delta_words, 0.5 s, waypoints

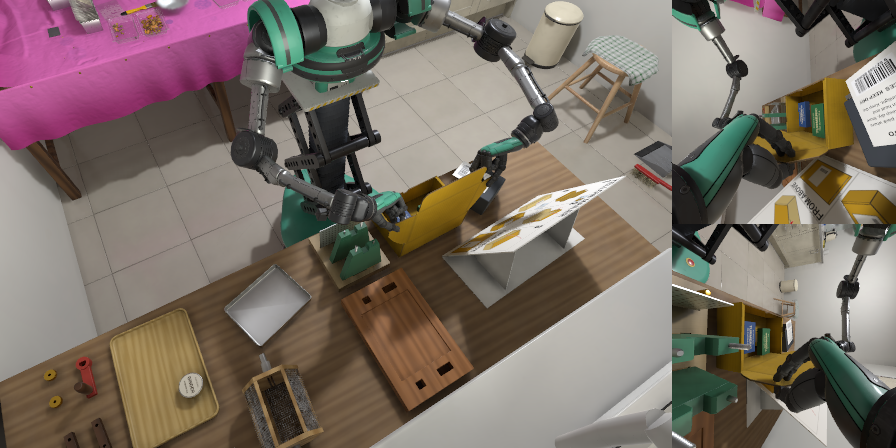R 184 893 572, 63 74 -23, 34 0 94, 5, tips 15 35 123, 23 49 124, 6 60 124, -10 41 57, -21 41 52. L 441 896 718, -15 74 -65, 98 1 -21, 6, tips 15 -34 123, 24 -49 125, 6 -61 124, -10 -42 57, -21 -41 52. Base. Camera 1883, 2 84 54, 100 -3 0

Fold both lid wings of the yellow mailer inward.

R away 5 cw 4 close 5t502509497i499495498m499496498r500501499l500500500 L left 5 away 3 ccw 4 close 6t501494499i498505498m500503499r500499499l500500500 B500500500
